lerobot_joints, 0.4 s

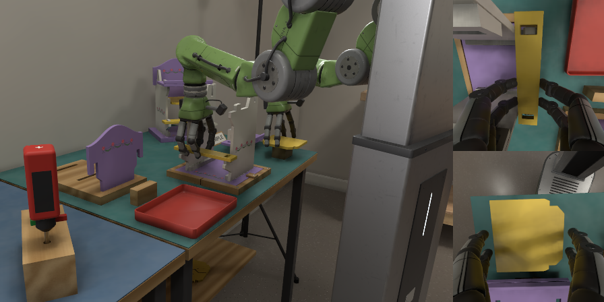R joints 4 -16 36 74 131 128 24, 391 -233 841, -16 -4 -99, -28 96 0, 126, tips 18 -74 147, 18 74 147, -18 74 147, -18 -74 147. L joints -5 -28 37 91 142 122 69, 372 152 872, 1 -8 -100, -27 96 -8, 30, tips 18 22 146, 18 -24 146, -18 -23 146, -18 23 146. Torso joints 828. Base. Camera -410 803 1179, 69 -67 -29, -69 -73 5
{"right_j1.pos": 4.0, "right_j2.pos": -16.3, "right_j3.pos": 35.8, "right_j4.pos": 74.1, "right_j5.pos": 131.1, "right_j6.pos": 128.3, "right_j7.pos": 23.6, "right_grip.pos": 100, "right_thumb_x.pos": 18.4, "right_thumb_y.pos": -73.9, "right_thumb_z.pos": 146.7, "right_index_x.pos": 18.4, "right_index_y.pos": 73.7, "right_index_z.pos": 146.7, "right_middle_x.pos": -18.4, "right_middle_y.pos": 73.7, "right_middle_z.pos": 146.7, "right_ring_x.pos": -18.4, "right_ring_y.pos": -73.7, "right_ring_z.pos": 146.7, "left_j1.pos": -4.9, "left_j2.pos": -28.3, "left_j3.pos": 37.0, "left_j4.pos": 91.4, "left_j5.pos": 142.3, "left_j6.pos": 122.4, "left_j7.pos": 69.1, "left_grip.pos": 24, "left_thumb_x.pos": 18.5, "left_thumb_y.pos": 22.4, "left_thumb_z.pos": 146.1, "left_index_x.pos": 18.4, "left_index_y.pos": -24.0, "left_index_z.pos": 145.9, "left_middle_x.pos": -18.4, "left_middle_y.pos": -23.4, "left_middle_z.pos": 146.0, "left_ring_x.pos": -18.4, "left_ring_y.pos": 23.0, "left_ring_z.pos": 146.1, "t1.pos": 827.9, "forward.pos": 0.0, "left.pos": 0.0, "turn_left.pos": 0.0}

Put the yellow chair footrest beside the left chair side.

{"right_j1.pos": 4.0, "right_j2.pos": -16.0, "right_j3.pos": 34.7, "right_j4.pos": 74.0, "right_j5.pos": 132.1, "right_j6.pos": 126.6, "right_j7.pos": 24.6, "right_grip.pos": 100, "right_thumb_x.pos": 18.4, "right_thumb_y.pos": -73.8, "right_thumb_z.pos": 146.7, "right_index_x.pos": 18.4, "right_index_y.pos": 73.6, "right_index_z.pos": 146.7, "right_middle_x.pos": -18.4, "right_middle_y.pos": 73.6, "right_middle_z.pos": 146.7, "right_ring_x.pos": -18.4, "right_ring_y.pos": -73.6, "right_ring_z.pos": 146.7, "left_j1.pos": -4.8, "left_j2.pos": -27.6, "left_j3.pos": 35.4, "left_j4.pos": 90.6, "left_j5.pos": 143.8, "left_j6.pos": 119.9, "left_j7.pos": 70.4, "left_grip.pos": 12, "left_thumb_x.pos": 18.5, "left_thumb_y.pos": 6.8, "left_thumb_z.pos": 140.3, "left_index_x.pos": 18.4, "left_index_y.pos": -2.6, "left_index_z.pos": 138.3, "left_middle_x.pos": -18.4, "left_middle_y.pos": 0.1, "left_middle_z.pos": 137.3, "left_ring_x.pos": -18.4, "left_ring_y.pos": 0.2, "left_ring_z.pos": 137.7, "t1.pos": 827.9, "forward.pos": 0.0, "left.pos": 0.0, "turn_left.pos": 0.0}
